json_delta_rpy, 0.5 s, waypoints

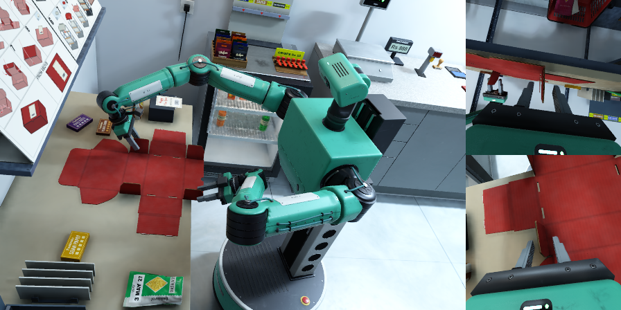R 674 -298 49, -48 12 -87, 25 97 0, 40. L 475 -11 46, 85 -22 -47, 25 97 0, 40. Base. Camera 804 818 1052, -33 -67 -66, -94 28 20

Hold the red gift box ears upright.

{"right": {"position": {"x": 3.3, "y": 4.9, "z": -2.1}, "rotation": {"roll": 0.0, "pitch": 0.1, "yaw": 0.0}, "grip": 0.00}, "left": {"position": {"x": 2.4, "y": -0.7, "z": -3.8}, "grip": 0.00}, "base": {"forward": -0.1, "left": -0.2, "turn_left": 0.0}}
